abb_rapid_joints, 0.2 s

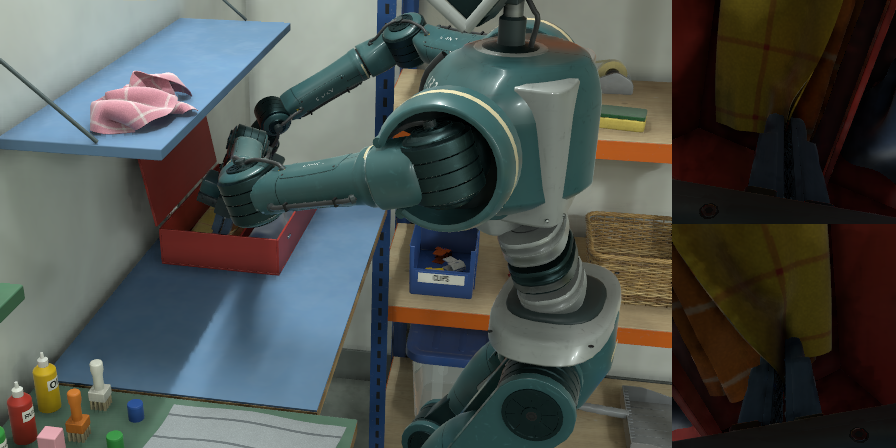R joints 90 35 -122 70 -102 43 -54, 637 -280 34, 43 -6 -90, 89 21 41, 5. L joints 70 -3 -86 59 -128 74 -11, 565 -72 43, 35 -2 -94, -92 -21 -34, 3. Torso joints 381. Base. Camera -264 1270 799, 37 -83 -42, -92 -40 0
T_ROB_R: MoveAbsJ [90.0,34.6,-121.7,69.9,-102.0,42.8,-54.3], vmax, fine, tool0;
T_ROB_R: g_MoveTo 4.6;
T_ROB_L: MoveAbsJ [70.3,-3.5,-86.0,59.4,-127.8,74.4,-11.5], vmax, fine, tool0;
T_ROB_L: g_MoveTo 3.4;
Set_torso [381.4];
Set_base [0.0,0.0,0.0];

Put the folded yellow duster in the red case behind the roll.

T_ROB_R: MoveAbsJ [91.2,35.3,-122.5,71.5,-102.2,42.8,-53.4], vmax, fine, tool0;
T_ROB_R: g_MoveTo 17.6;
T_ROB_L: MoveAbsJ [70.7,-3.1,-85.8,60.5,-127.6,75.2,-11.1], vmax, fine, tool0;
T_ROB_L: g_MoveTo 17.4;
Set_base [-0.2,0.0,0.0];
